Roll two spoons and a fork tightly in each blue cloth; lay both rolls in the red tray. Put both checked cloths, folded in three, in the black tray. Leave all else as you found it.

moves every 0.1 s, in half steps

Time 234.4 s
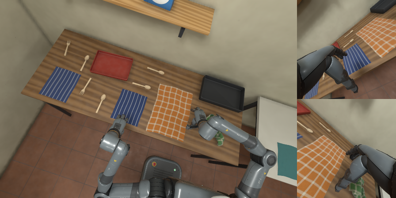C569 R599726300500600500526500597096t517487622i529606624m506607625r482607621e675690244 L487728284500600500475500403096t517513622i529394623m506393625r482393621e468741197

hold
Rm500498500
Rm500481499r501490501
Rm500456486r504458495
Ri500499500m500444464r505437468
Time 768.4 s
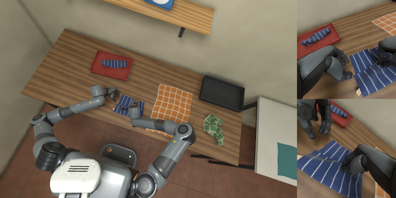C569 R501778330487598489523514596000t516538625i524550625m506550625r487540561e569680270 L470770346526591467474474407030t517476623i526430624m506430624r487460567e374728289

hold
Rr500501498
Rr500501498
hold
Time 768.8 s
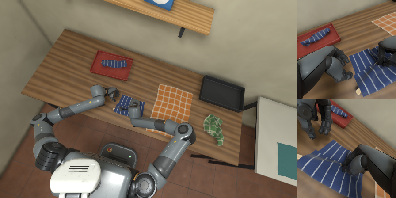C569 R501778330487598489523514596000t516538625i524550625m506550625r487541558e569680270 L470770346526591467474474407030t517476623i526430624m506430624r487460567e374728289

R500496500r500501499
R499494498
R499490498r500501499
R499488498
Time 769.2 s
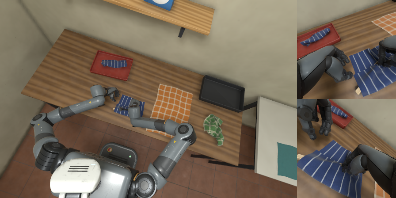C569 R501777330487598489523514596000t516538625i524550625m506550625r487542557e569680270 L470770346526591467474474407030t517476623i526430624m506430624r487460567e374728289

R501486497
R500486496
R498488497e500484500
R499490498
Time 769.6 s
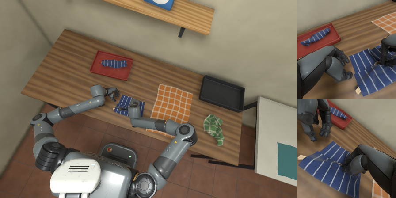C569 R501774329487598489523514596000t516538625i524550625m506550625r486542556e569677270 L470770346526591467474474407030t517476623i526430624m506430624r487460567e374728289

R499492498
hold
L500500500
R500498500
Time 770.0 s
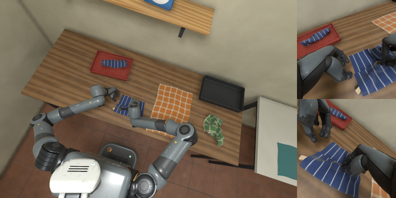C569 R501773329487598489523514596000t516538625i524550625m506550625r486542556e569676270 L470771346526591467474474407030t517476623i526430624m506430624r487460567e374728289

hold
hold
R499500498
R499496494503500501500
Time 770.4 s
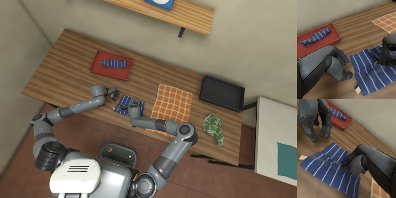C569 R501773329487599489523514596000t516538625i524550625m506550625r486542556e569676269 L470771346526591467474474407030t517476623i526430624m506430624r487460567e374728289

R498490489507502500500
R498482485512502500500
R497478480513502499500
R495478477515504498500
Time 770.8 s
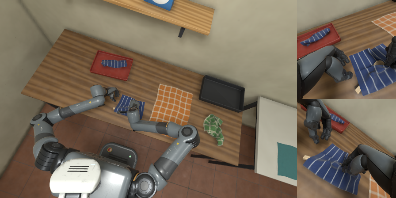C569 R500769326487599498525505597000t516538625i524550625m506550625r486542556e572677267 L470771346526591467474474407030t517476623i526430624m506430624r487460567e374728289

R492480476516504499500
R491482475516502499500
R495486473516502499500
R495490470516502499500e507506493
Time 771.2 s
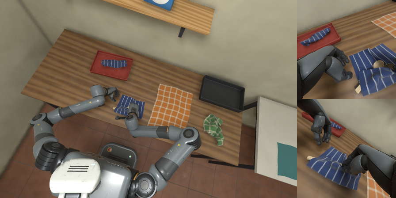C569 R499766321488599509526494596000t516538625i524550625m506550625r486542556e574679265 L469771346526591467474474407030t517476623i526430624m506430624r487460567e374728289

R494494468516500499500
R493494469518498498500
R493496469517500497500
R493500469515500498500
